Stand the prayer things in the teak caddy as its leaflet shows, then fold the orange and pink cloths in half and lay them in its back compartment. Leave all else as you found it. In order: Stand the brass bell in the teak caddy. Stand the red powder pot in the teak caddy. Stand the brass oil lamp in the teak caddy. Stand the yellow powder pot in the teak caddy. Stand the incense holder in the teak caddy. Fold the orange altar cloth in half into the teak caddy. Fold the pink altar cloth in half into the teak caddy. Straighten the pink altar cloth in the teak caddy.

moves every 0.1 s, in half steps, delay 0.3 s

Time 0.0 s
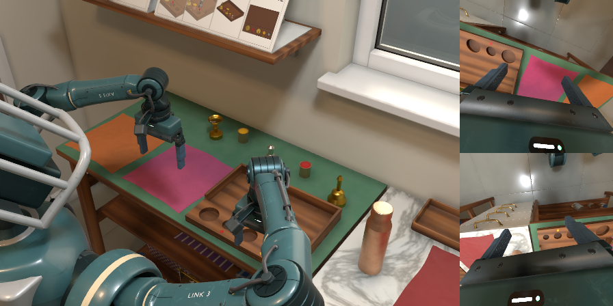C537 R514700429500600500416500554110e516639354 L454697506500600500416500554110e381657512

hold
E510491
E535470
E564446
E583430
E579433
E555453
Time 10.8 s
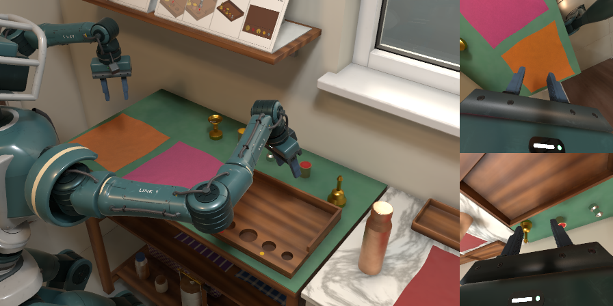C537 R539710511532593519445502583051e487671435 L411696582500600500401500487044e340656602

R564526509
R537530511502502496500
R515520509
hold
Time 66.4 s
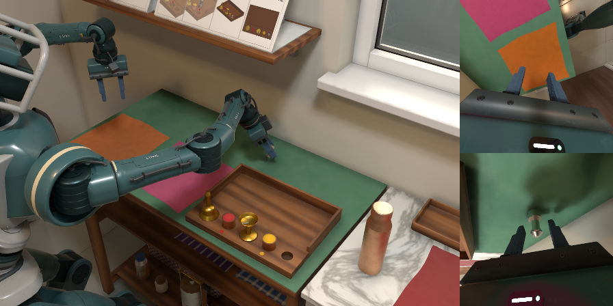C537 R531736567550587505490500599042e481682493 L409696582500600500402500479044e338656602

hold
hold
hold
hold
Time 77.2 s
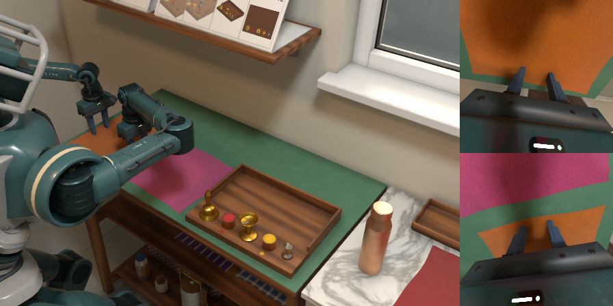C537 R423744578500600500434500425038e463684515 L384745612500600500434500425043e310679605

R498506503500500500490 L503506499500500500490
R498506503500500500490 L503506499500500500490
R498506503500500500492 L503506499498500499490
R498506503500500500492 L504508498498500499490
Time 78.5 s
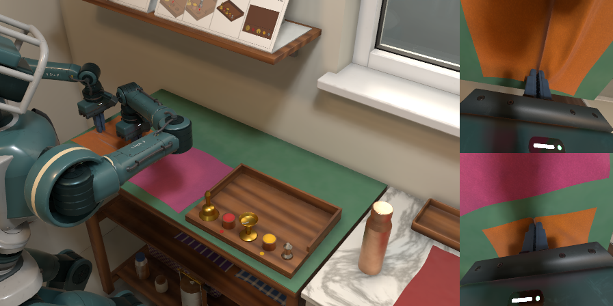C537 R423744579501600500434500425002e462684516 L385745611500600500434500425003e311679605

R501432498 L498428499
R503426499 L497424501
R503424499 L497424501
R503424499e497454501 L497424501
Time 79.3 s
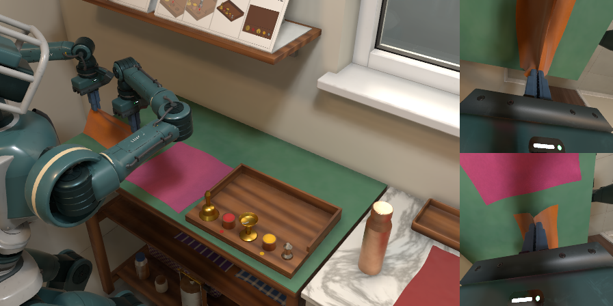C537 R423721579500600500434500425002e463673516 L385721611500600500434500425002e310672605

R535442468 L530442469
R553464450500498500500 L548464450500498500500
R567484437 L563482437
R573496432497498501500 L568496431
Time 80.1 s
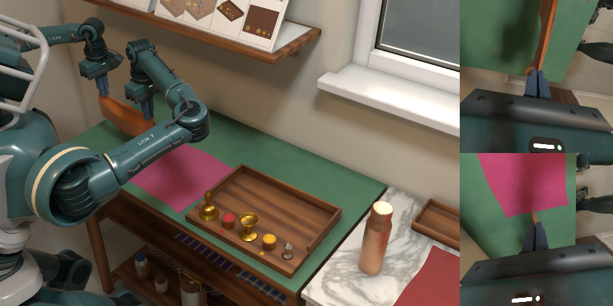C537 R439703564500600501435500424002e474665502 L400702596500600500435500424002e324661605

R571500431 L569502430500498500500
R574502430498498499500 L570502428
R574500430 L571502428500498500500
R574500430500498500500 L571502428
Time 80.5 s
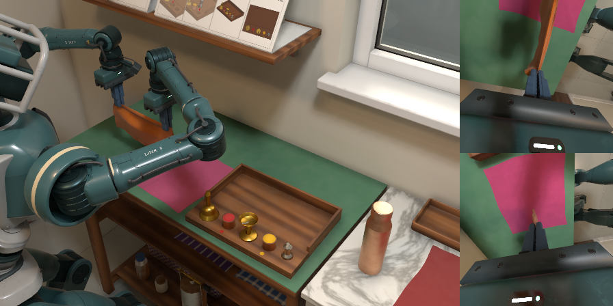C537 R454703550500600501436500423002e484666486 L414703582500600500436500423002e340658602

R573500432 L569502430500498500500
R567500437498498499500e507506425 L565502434500498500500
R560500442e502498434 L558502441
R547500456e500500449 L545502455
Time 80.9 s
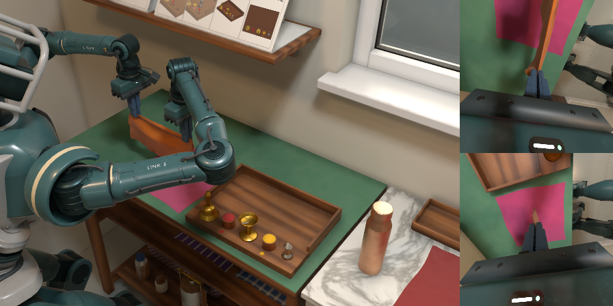C537 R469703535500600501437501422002e489669468 L429703567500600500437500422002e357656596

R532500470 L532502470
R518500485 L516502484
L505502496500498500500
hold
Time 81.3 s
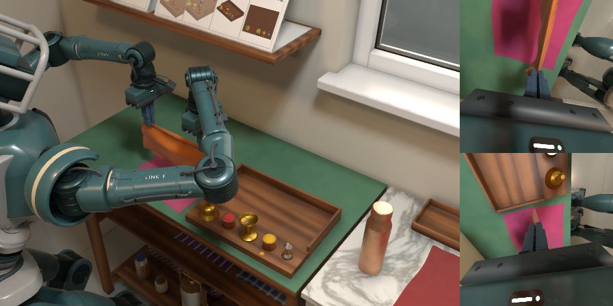C537 R480703524500600501437500422002e490670454 L440703555500600500438499422002e371656587

hold
hold
B500499500
B500496500
B500492500
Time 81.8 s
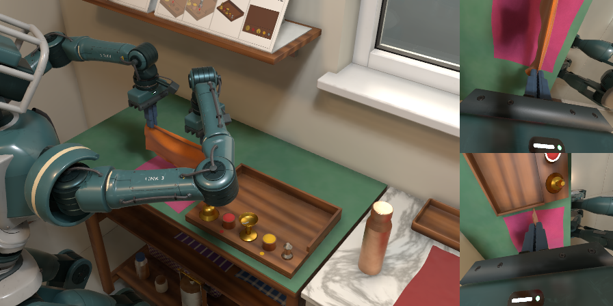C537 R482703523500600500437500422002e490670452 L441703554500600500438499421002e373656585

B500487500
B500483500
B500479499
B500475499
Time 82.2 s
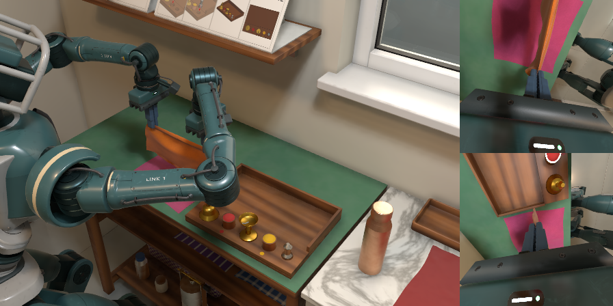C537 R483703523500600500437500422002e491670451 L442703553500600500438500421002e374656584

B500471500
B500468500
B500466500
B500464499
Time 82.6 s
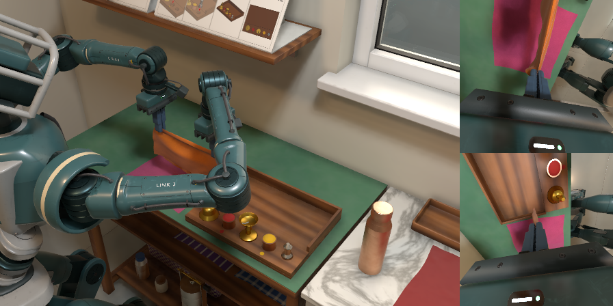C537 R489703517500600500437500422002e498670446 L449703548500600499438500421002e381656579

B500462499
B500461499
B500461500
B500461500
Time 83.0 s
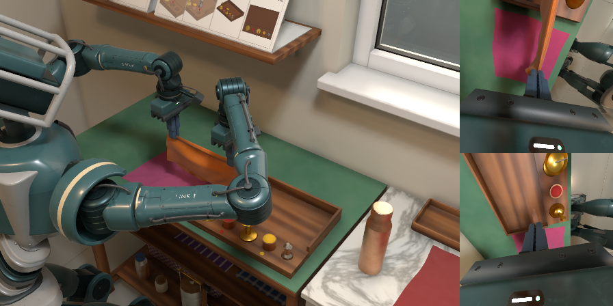C537 R500703508500600500437500422002e509670437 L460703539500600500438500421002e392656570

B500461499
R501500498 B500463499
B500464499
B500467500
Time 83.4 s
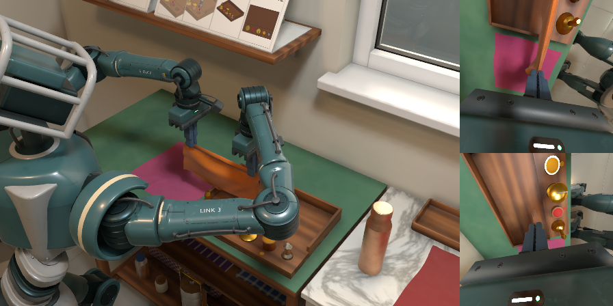C537 R513703498500600500437500422002e521670426 L472703528500600500438500422002e404656560

B500469500
B500472500
B500475499
B500480499
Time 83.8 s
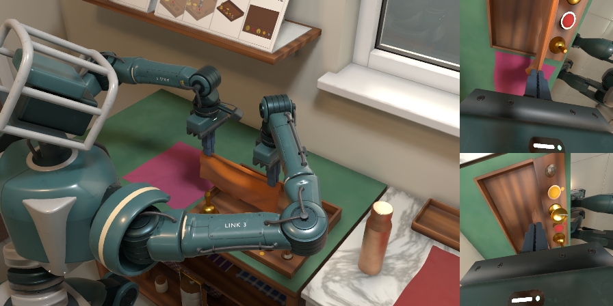C537 R525703488500600500437500422002e533670416 L484703519500600500438500422002e416656550

B500484500
B500488500
B500492500
hold
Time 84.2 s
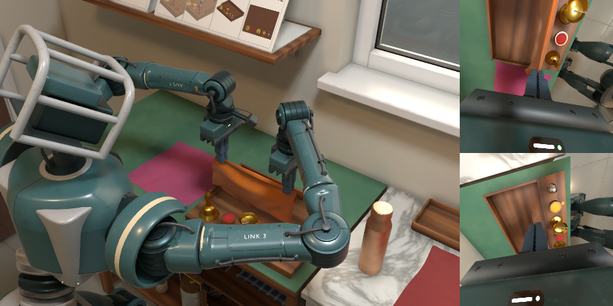C537 R533703481500600500437500423002e541670409 L493703512500600500438500422002e425656544

hold
hold
R500500500 L500500500
hold
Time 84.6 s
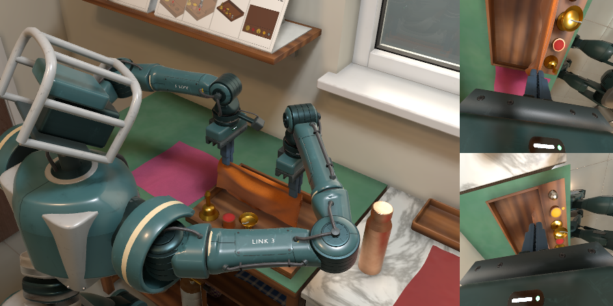C537 R536703478500600500437500423002e544670407 L495703509500600500438500422002e427656541

hold
hold
hold
hold
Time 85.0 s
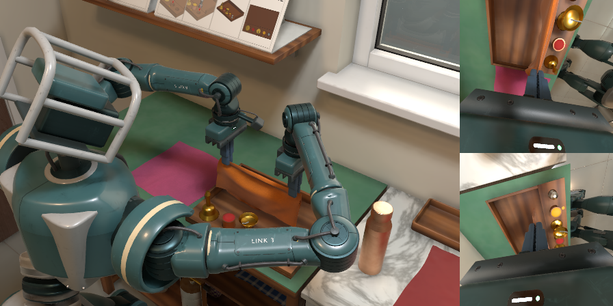C537 R536703479500600500437500423002e544670407 L495703510500600500438500422002e427656541

hold
R500516500 L499516502
R499534502 L500534504
R501548505 L502548508
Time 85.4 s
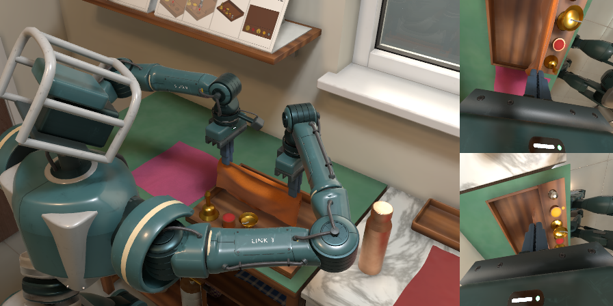C537 R536703479500600500437500423002e544670407 L495703510500600500438500422002e427656541

R505550512 L504550514
R511546520 L510544522
R521540531 L520538530
R527530537 L527530537
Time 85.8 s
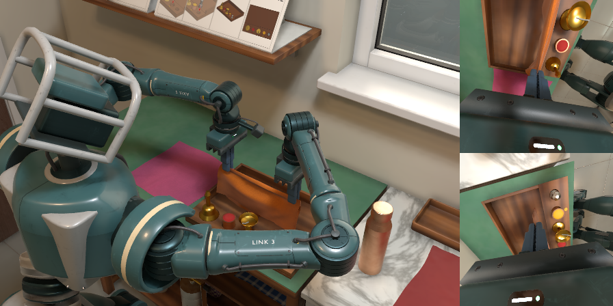C537 R536710479500600500437500423002e544672407 L496710511500600500438499422002e427659542

R531524539 L531524539
R532526537 L531526539
R530532536 L529532538
R526538531 L525536533
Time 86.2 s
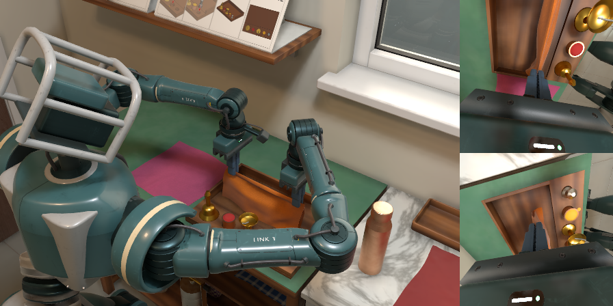C537 R540718486500600500437500422002e544675411 L500718517499600499438499422002e429663543

R522540529 L522540529
R520544525e498510520 L521544528
R519546523 L518546524
R515548518 L515548518
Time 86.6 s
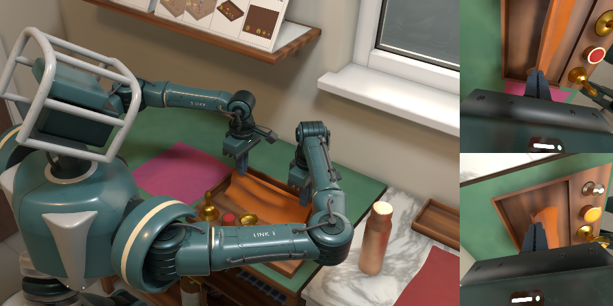C537 R546724493500600500437500423002e544678418 L506724524499600499438499422002e432668541

R513550514 L512550516
R508546509 L509548512
R505536507 L505538507
R502522504 L502520504
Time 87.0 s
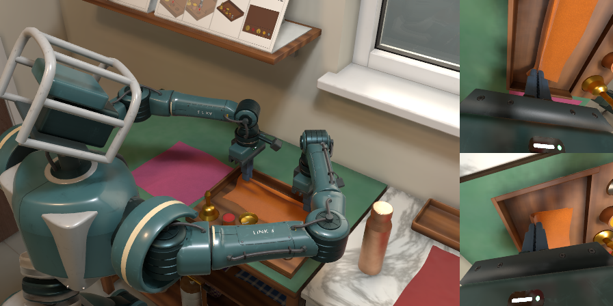C537 R549734498500600500437500423002e543681423 L509734529499600500438499422002e434673538

hold
L500500500
hold
hold
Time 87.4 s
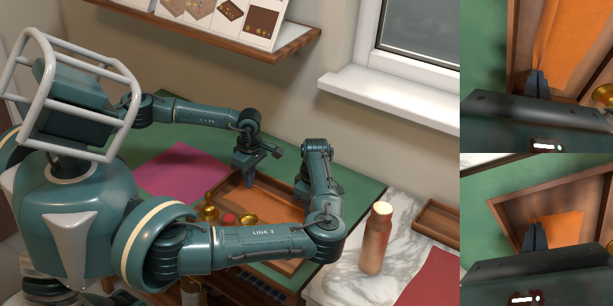C537 R550741499500600500437500423002e543684425 L510741530500600500438500422002e436678537

R502502501500500500514 L501500503500500500514
hold
R502500504 L502500504
R503500506 L505500503
R507500511 L508500509
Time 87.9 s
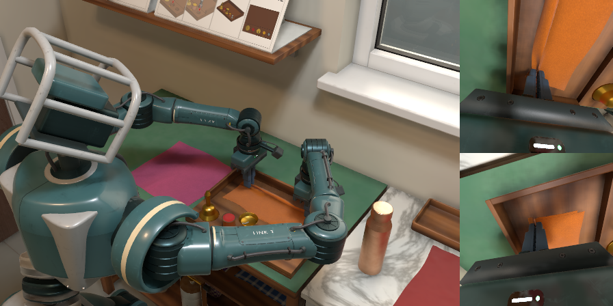C537 R551741499500600500437501423002e543684424 L510741531500600500438500422009e436678537

R513500514 L511500513
R515494518 L513496517
R512482519 L513486517
R507460511 L509462512
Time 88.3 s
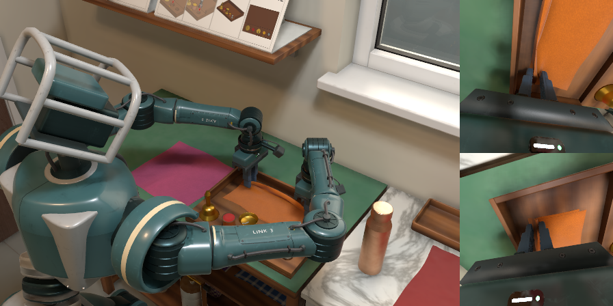C537 R552741501500600500437500423016e543684426 L511741532500600500438500422016e436678536

R500440504500500500503 L501440505
R482436508e500466507 L482436508
R458448517500502500505 L460448516500502500505
R428468528 L432474530
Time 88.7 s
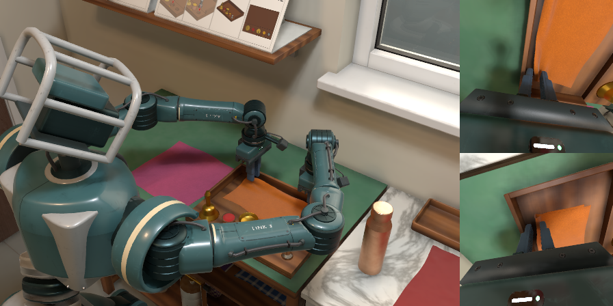C537 R554735504500600500437500423017e542683429 L514736535500600500438500422016e439677534

R408488535500502500505 L413496538500502500509
R398496540 L401506542
R398498540499500502505 L401508542500500500504
R398498540499500502500 L401508542
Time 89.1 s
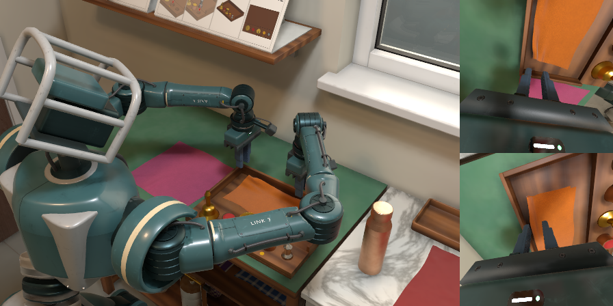C537 R543726508500600501436501423028e542678432 L503727539500600500437500423025e431670542

R396500539500502500505e478496554 L399510543499502502504
R396498539500502500500e473492558 L399510543
R399498539500502500505 L400508544499502502504
R399502539 L400508544
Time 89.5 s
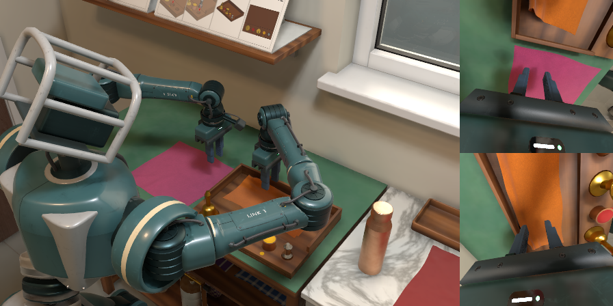C537 R522725516500600500436500424038e538678442 L483728548500600501436501423033e411670555

R398508540 L400508544500502500504
R399516538 L401508542e401502507
R402526538501502503500 L402510541499502502503e405498500
R414538533 L412518537
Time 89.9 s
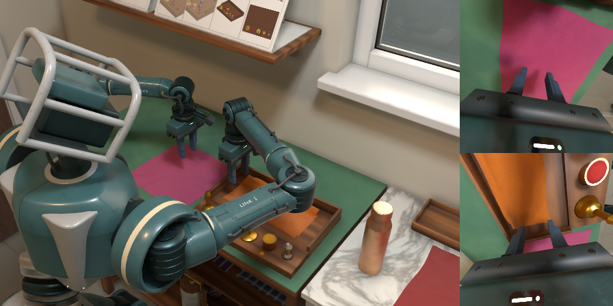C537 R500726524501600500435500424044e532678454 L462730557500600500435500424041e390671562

R428546528 L423528534
R453546517 L450536522
R480542507 L478536510500500500500
R496526502 L496524502
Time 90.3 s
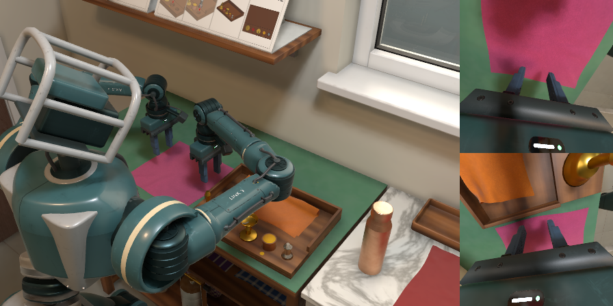C537 R481732531500600500434500425044e522680467 L443733565500600500434500425044e370671562

hold
R500500500
L500500500
hold
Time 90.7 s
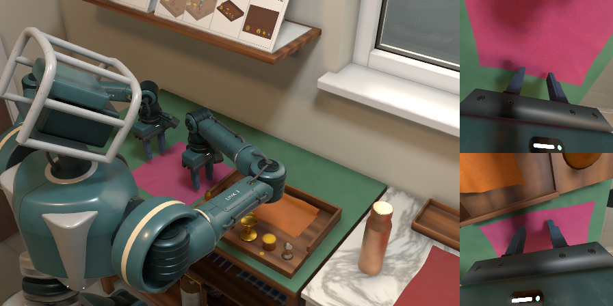C537 R477739533500600500434500425044e518685470 L438739567500600500434500425044e363674561

hold
R502506501 L500508500
R505516503 L504520500
R508522502 L505530499500502500500
R508522502 L505530499
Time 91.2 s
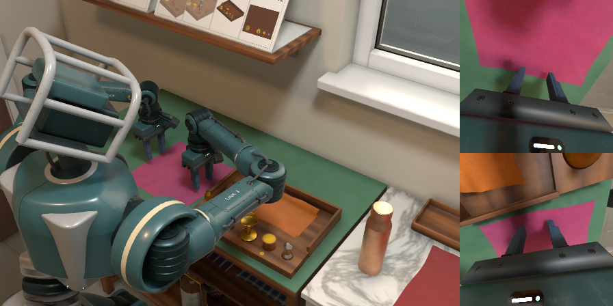C537 R477739533499600500434500425044e518685470 L438739567500600500434500425044e363675561

R504518500 L503524499
R502512501 L502514501
R500508500 L500508500
R500506500 L500508500
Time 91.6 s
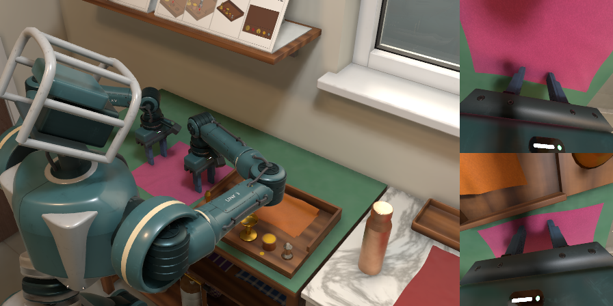C537 R478743534499600500434500425044e518687470 L439745567500600500434500425044e365677561

R500508500
hold
R500506500498500499490 L500506500500500500490
R499506502 L501506498
R499506502500500500490 L503506499500500500490
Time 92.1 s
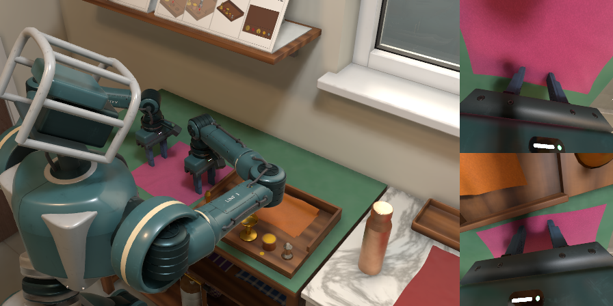C537 R478744534500600500434500425044e518688470 L439745567500600500434500425044e365677562

R499508502500500500490 L504506498500500500490
R496506502500500500490 L504506498500500500490
R498506503500500500490 L504508498498500499490
R498506503500500500490 L504506498498500499490
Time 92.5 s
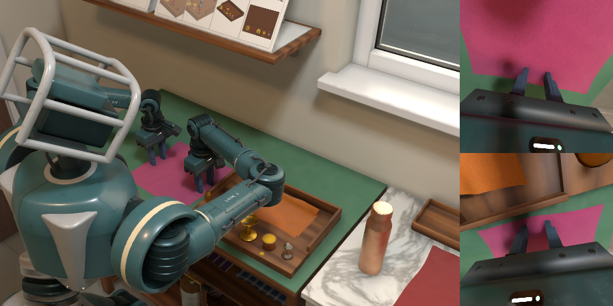C537 R478744534500600500434500425034e517688470 L439745567500600500434500425032e365677562

R498506503500500500492 L504506498500500500492
R498506503500500500492 L504506498500500500493
R498506503 L504508498
R498506503500500500495
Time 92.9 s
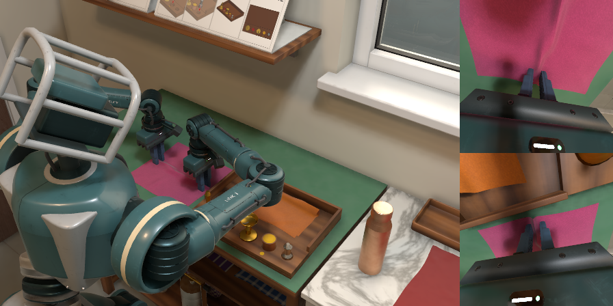C537 R478744534500600500434500425016e517688471 L440745567500600500434500425013e366677562

hold
hold
R499492502 L501488498
R499476502 L501466498
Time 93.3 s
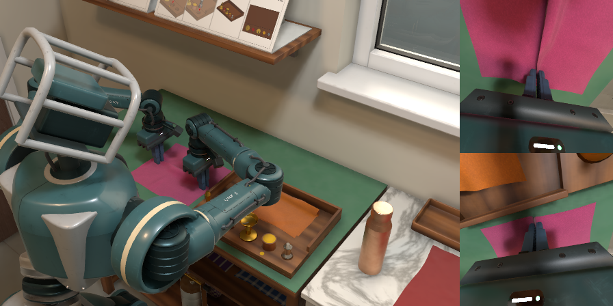C537 R477744534501600500434500425002e516688471 L440745566500600500434500425005e366677562

R500450500 L500442500500500500495
R501432498 L498430499
R503426499 L497426501
R503426499 L499424502
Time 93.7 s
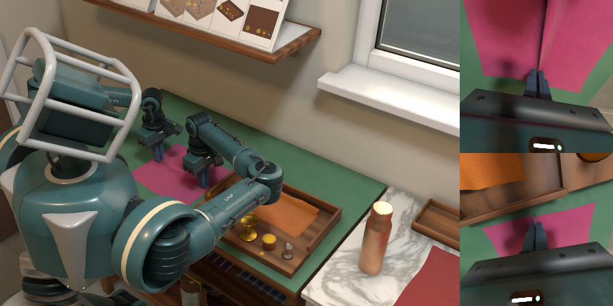C537 R477742535501600500434500425002e516687471 L440743566500600500434500425003e366676562

R503424499 L499424502
R501422498e500456500 L500424500e501482498
R504424498e498454499 L500424500e502466497
R507426495 L502426497
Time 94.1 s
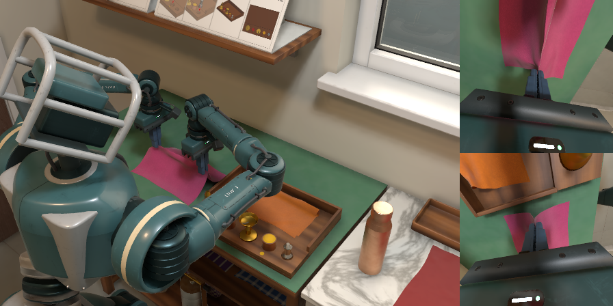C537 R478728534500600500434500425002e517680471 L440728566500600500434500425002e365671561

R517432482e510458487 L514430485500500500500
R531442470e525450468 L527442469
R550462453e544462449 L546462453
R563480439 L559482437500498500500
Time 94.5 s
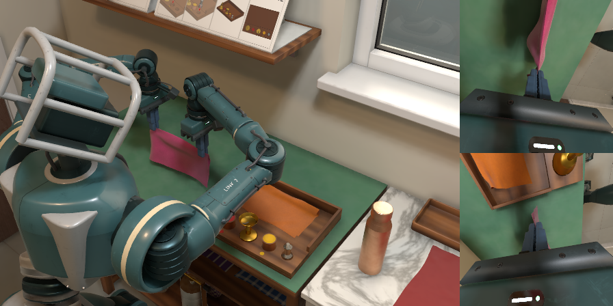C537 R478712534500600500434500425002e517671471 L440712566500600500434500425002e365665561

R571494430499498502500 L568494431
R571500430e555490421 L567498428
R571502430498498499500e548484417 L567502428500498500500
R571500430e544496417 L569502429
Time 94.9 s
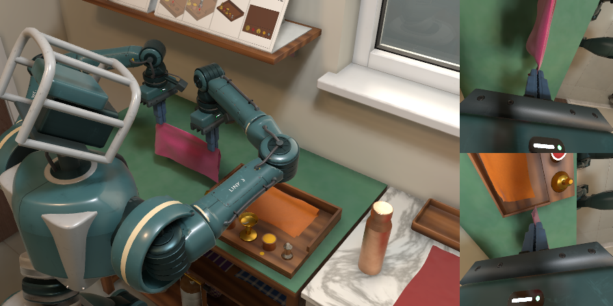C537 R487703525500600500434501425002e525664462 L449703557500600500434500425002e374660561

R572500428498498499500e539508416 L569502429500498500500
R572500431e533510420 L569500429
R572500431498498499500e529510415 L569502429
R571500430e522508414 L569502429500498500500
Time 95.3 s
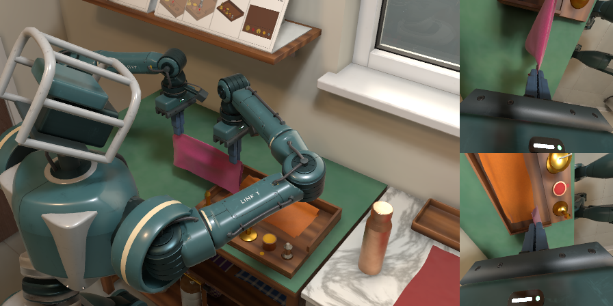C537 R502703510500600501435501424002e536663445 L463703542500600500435500424002e390657559

R571500430 L566502430
R570498432500498500500 L566500430500498500500
R565500436 L563500435
R559500442 L556502443501498498500
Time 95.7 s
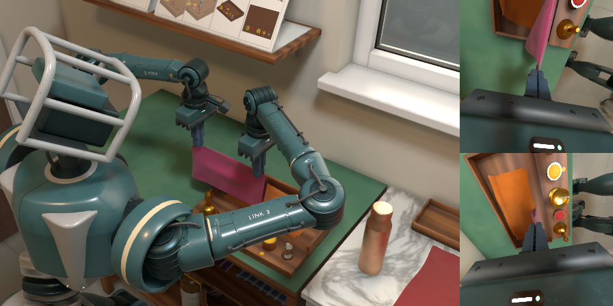C537 R517703496500600500436500423002e542665427 L477703527500600500436500423002e407655554

R546500457 L544502456
R531500470498498499500 L531500470
R516500484 L515500486
hold
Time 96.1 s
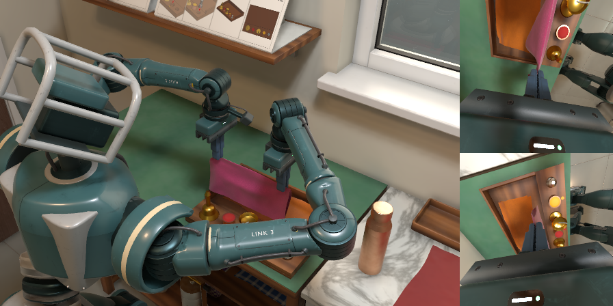C537 R530703482500600501437500422002e544668411 L490703513500600500437500423002e422654545

hold
hold
hold
hold
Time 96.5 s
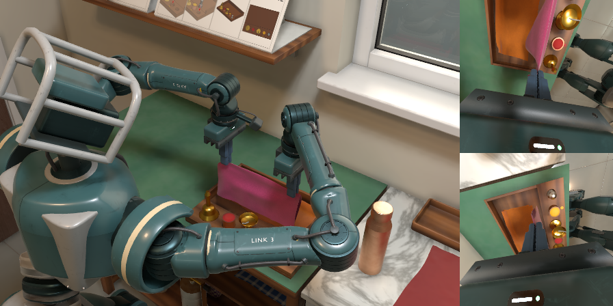C537 R535703478500600500438500422002e544669407 L495702509500600500437500423002e427654541

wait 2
R500502500 L500504500
R500516500 L499516502
R502532501 L501532503
R502546504500502500500 L503546506
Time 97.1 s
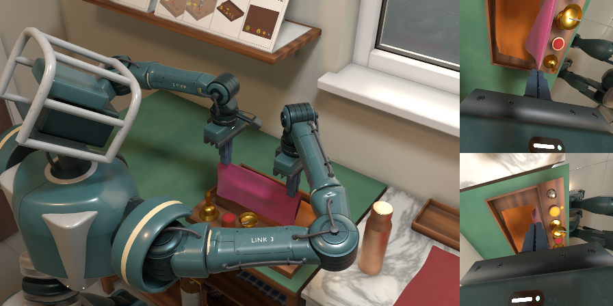C537 R535703478500600500438500422002e544669407 L494703509500600500437500423002e426654541

R507550508 L506552513
R515546518e501508510 L515546522
R522536529 L523536532
R530526536 L528528539
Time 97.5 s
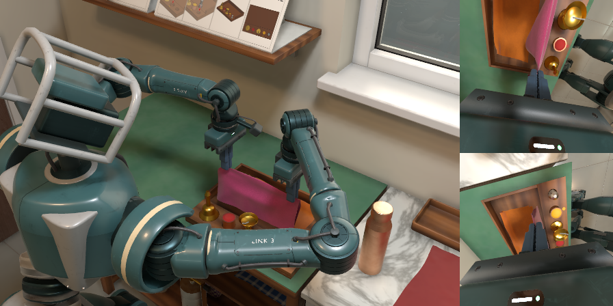C537 R535708479500600500437500422002e544671407 L495708510500600500437500423002e427657542

R532524540 L530524540
R531526539 L531526539
R528532535 L527532537
R526538531 L524536535500500500500
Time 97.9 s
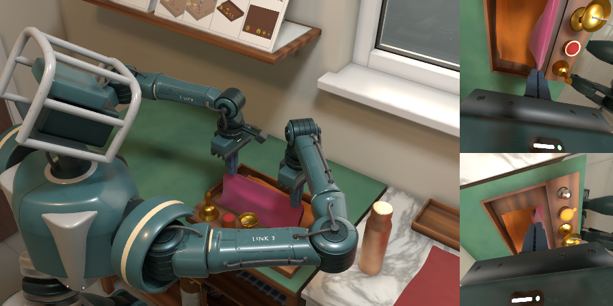C537 R539716484500600500437500422002e544673410 L499716515500600500437500422002e428662542

R524540530 L524540530
R522544526 L521544528
R521546524 L518548524
R515550518 L516550521
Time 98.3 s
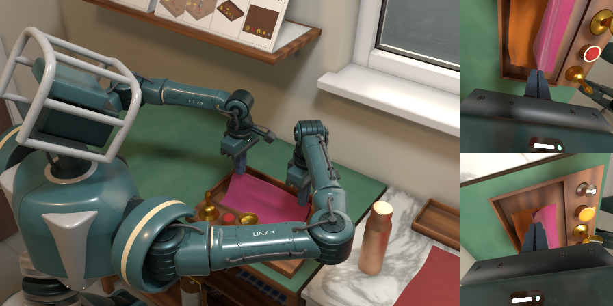C537 R544723492500600500437500422002e544675417 L504723523500600500437500423002e431666541

R513550514 L512550516
R508546509 L509544512
R506536506 L505538507
R505520503e500498504 L502522504
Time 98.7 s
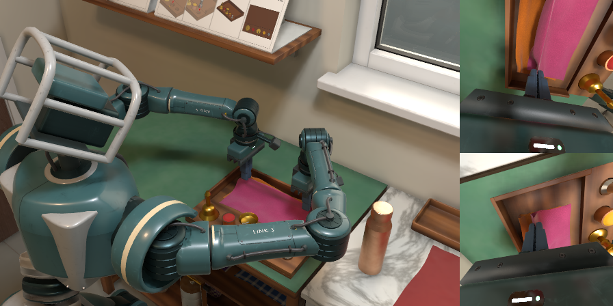C537 R548732497500600500437500422002e544679422 L508732528500600500437500423002e434672539

Re500494500 L501508503
hold
R501504498
R501504498498500499514 L500500500500500500514
